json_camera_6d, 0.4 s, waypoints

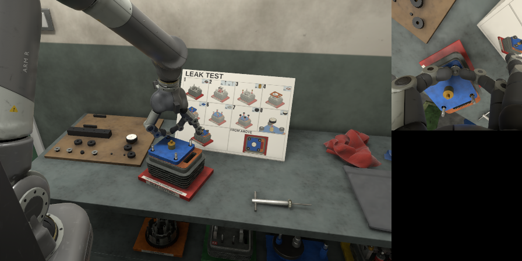R -90 9 932, -6 78 62, 88 -25 40, 13, tips 0 -21 158, 30 101 174, 0 15 160, -30 100 174. Base. Camera 622, 0 -86 -52
{"arm": {"position": [-0.090, 0.009, 0.932], "rotation": [-0.467, -0.571, 0.676, 0.882, -0.247, 0.400], "gripper": 0.013, "thumb": [0.000, -0.021, 0.158], "index": [0.030, 0.101, 0.174], "middle": [0.000, 0.015, 0.160], "ring": [-0.030, 0.100, 0.174]}, "base": [0.000, 0.000, 0.000]}

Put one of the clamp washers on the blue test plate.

{"arm": {"position": [-0.091, 0.019, 0.940], "rotation": [-0.469, -0.459, 0.754, 0.883, -0.250, 0.397], "gripper": 0.000, "thumb": [0.000, -0.018, 0.157], "index": [0.030, 0.101, 0.174], "middle": [0.000, 0.010, 0.158], "ring": [-0.030, 0.099, 0.174]}, "base": [0.000, 0.000, 0.000]}
